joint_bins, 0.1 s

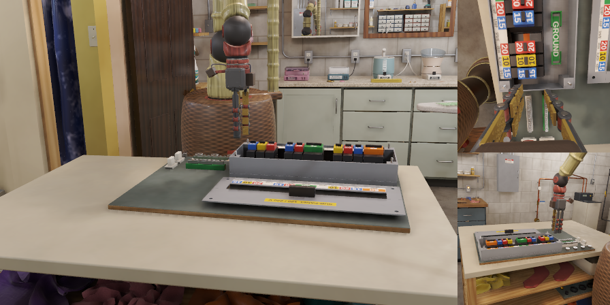R joints 4 4 36 103 0 36 -71, 507 -30 127, 1 0 -100, 92 -39 1, 40. Torso joints 277. Camera 1852 -234 410, -96 12 -25, 13 99 -3

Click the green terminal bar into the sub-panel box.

137 130 128 127 128 128 119 42 128
